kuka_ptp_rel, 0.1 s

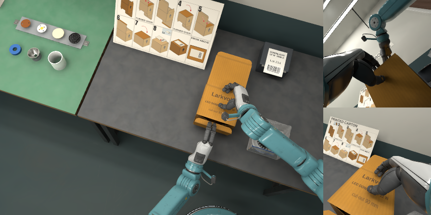R joints 40 13 -42 97 -2 -77 83, 588 -75 974, 33 37 -87, 85 -51 10, 44, tips 16 18 125, 21 77 125, 5 77 126. L joints 25 19 -66 76 -124 -50 152, 493 -6 938, 83 -51 -21, -18 11 -98, 26, tips 15 -27 124, 21 -68 126, 4 -68 125. Torso joints 369. Base. Camera 226 233 2102, 31 -6 -95, -21 -98 0

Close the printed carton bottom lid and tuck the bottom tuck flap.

R: GRIP(51.0)
R: SET_thumb({thumb_x 0.0, thumb_y -1.0, thumb_z -0.1})
L: PTP_REL {A1 -0.24, A2 0.13, A3 1.33, A4 1.95, A5 2.26, A6 3.71, A7 -2.46}
L: GRIP(25.2)
L: SET_middle({middle_x 1.0, middle_y 0.4, middle_z 0.1})
